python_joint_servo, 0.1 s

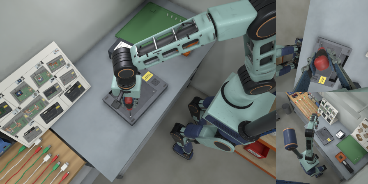R joints -42 24 6 91 -3 65 -73, 383 365 197, 0 -1 -100, 86 52 -1, 31. Torso joints 354. Base. Camera 177 574 884, 27 -36 -89, -79 -61 0
arm.servo_j([-0.728, 0.420, 0.098, 1.588, -0.045, 1.141, -1.277])
arm.gripper.move(0.031)
torso.move(0.354)
base.move(0.000, 0.000, 0.000)

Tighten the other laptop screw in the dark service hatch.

arm.servo_j([-0.650, 0.427, 0.204, 1.585, -0.097, 1.143, -1.742])
arm.gripper.move(0.022)
